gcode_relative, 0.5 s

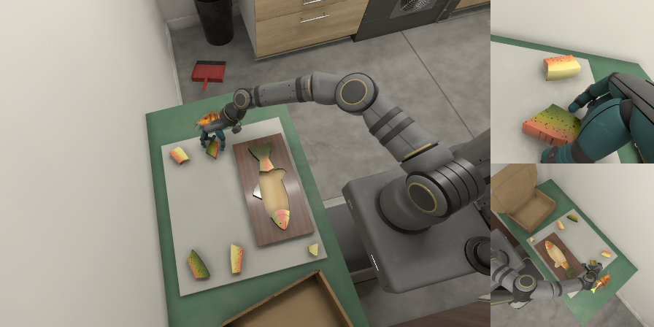R 520 -366 28, 23 43 -88, 90 -44 2, 34, tips 13 6 105, 13 69 106, 6 36 62. Base. Camera 455 74 838, -3 -39 -92, -97 24 -7

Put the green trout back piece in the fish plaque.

G91 G1 X-0.3 Y-0.4 Z-0.4 A0.0 B0.0 C0.0 S14.6
M100 (thumb) 0.1 9.3 0.1
M100 (index) 0.1 -6.0 0.1
M100 (middle) -1.0 -0.2 0.6
